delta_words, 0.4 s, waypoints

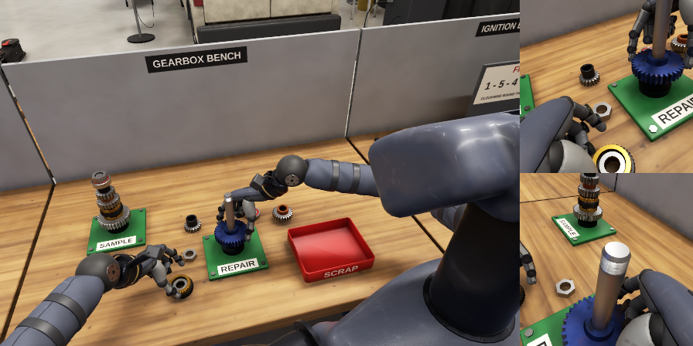R -82 657 632, -28 89 -37, -78 1 62, 51, tips 11 2 124, 14 93 125, 6 44 64, -10 41 57, -21 40 52. L -203 686 509, 47 88 4, 8 0 -100, 49, tips 15 -3 124, 15 -90 125, 7 -43 75, -10 -40 66, -22 -40 60. Camera 1572, -1 61 80, 100 2 0

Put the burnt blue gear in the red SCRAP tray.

R left 2 up 42 near 2 tipleft 1 close 14t509541494i503459495m500501499r499501498l500502499 L near 1 tipaway 0 open 1t500500500i500499500m500500500r500500500l501500499
